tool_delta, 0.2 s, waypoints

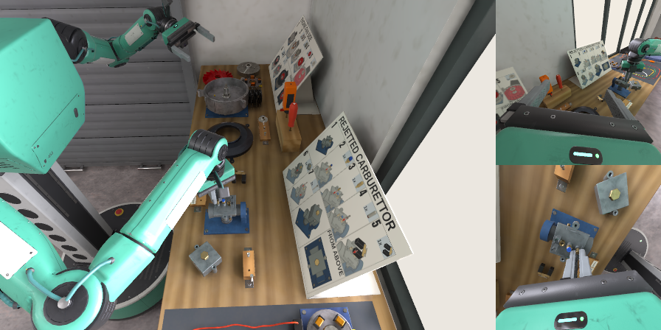R -94 636 433, 0 100 0, -83 0 -56, 6. L -166 403 891, 77 23 -60, -64 22 -74, 110. Base. Camera 764, 0 75 66, 100 0 0

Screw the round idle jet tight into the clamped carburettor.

R500500500500500500494 L500500500500500500500 B500500500
